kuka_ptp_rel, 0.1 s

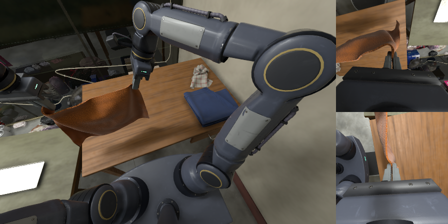R joints -33 17 -1 86 2 75 -58, 405 -1 1158, 0 38 -92, 100 -1 0, 3. L joints -3 -3 1 92 -19 85 171, 386 292 1163, 13 -3 -99, 22 98 0, 3. Torso joints 504. Base. Head -17 57. Camera 38 -20 1504, 51 -16 -84, -30 -96 0

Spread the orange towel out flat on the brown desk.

R: PTP_REL {A1 -0.09, A2 0.02, A3 0.05, A4 -0.20, A5 -0.13, A6 0.25, A7 0.03}
R: GRIP(4.9)
L: PTP_REL {A1 0.08, A2 -0.08, A3 -0.07, A4 0.14, A5 -0.02, A6 -0.12, A7 0.16}
L: GRIP(0.0)
